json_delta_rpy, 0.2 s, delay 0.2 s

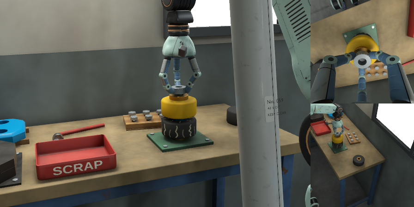R 473 86 163, 0 0 -100, 73 69 0, 37, tips 0 -26 146, 23 13 146, -23 13 146. Base. Camera -443 477 377, 91 -32 -25, -33 -94 -2

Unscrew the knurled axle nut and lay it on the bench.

{"arm": {"position": {"x": 0.4, "y": -0.3, "z": 0.1}, "rotation": {"roll": 0.2, "pitch": -0.3, "yaw": 22.1}, "grip": 0.15}}
